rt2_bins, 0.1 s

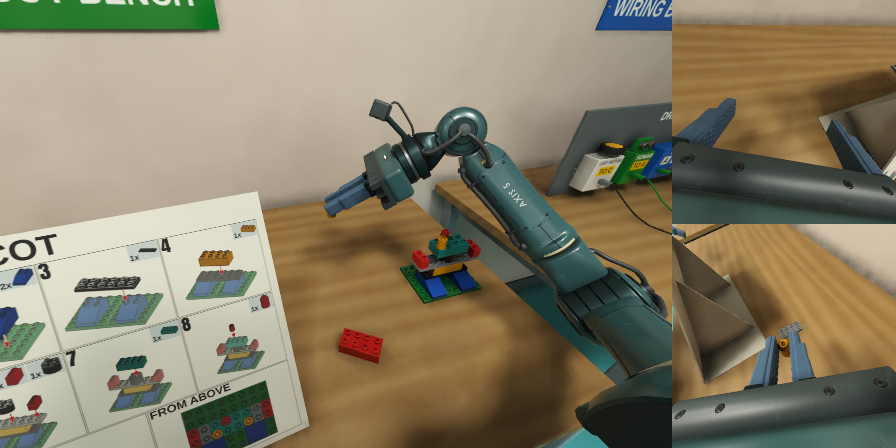R 487 -140 186, 25 80 -54, 95 -30 -1, 14. L 372 535 159, 74 -34 -57, -42 -91 -1, 110. Base. Camera 113 -27 415, 79 -25 -57, -30 -95 0

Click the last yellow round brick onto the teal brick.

0 122 111 128 128 128 124 252 128 128 128 128 128 128 0 128 128 128
